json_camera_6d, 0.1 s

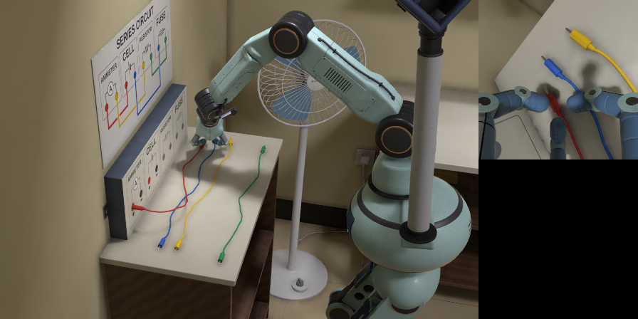R -99 -66 2113, -5 39 92, 5 92 -38, 23, tips 0 -20 131, 16 10 131, -17 9 131. Base. Camera 1122, 2 -84 -54
{"arm": {"position": [-0.099, -0.066, 2.113], "rotation": [0.997, -0.024, 0.069, 0.049, 0.922, -0.384], "gripper": 0.023, "thumb": [0.000, -0.020, 0.131], "index": [0.016, 0.010, 0.131], "middle": [-0.017, 0.009, 0.131]}, "base": [0.000, 0.000, 0.000]}

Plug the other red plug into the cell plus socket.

{"arm": {"position": [-0.107, -0.067, 2.115], "rotation": [1.000, 0.018, 0.014, -0.012, 0.938, -0.346], "gripper": 0.024, "thumb": [0.000, -0.021, 0.132], "index": [0.017, 0.011, 0.132], "middle": [-0.018, 0.010, 0.132]}, "base": [0.000, 0.000, 0.000]}
